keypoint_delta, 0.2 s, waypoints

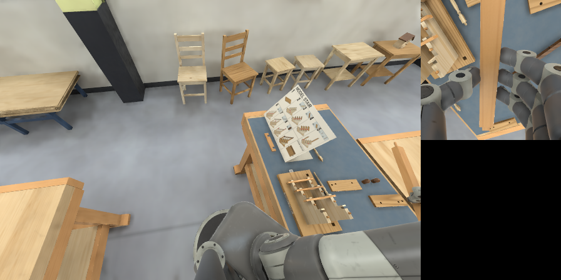R 751 544 91, -1 100 0, 94 1 -34, 18, tips 0 -24 175, 30 17 178, 0 17 177, -30 17 177. Base. Camera 867, 0 84 54, 100 0 0

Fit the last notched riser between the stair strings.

R509545488517499500486499501t500525489i500483493m500485494r500485494 B500500500
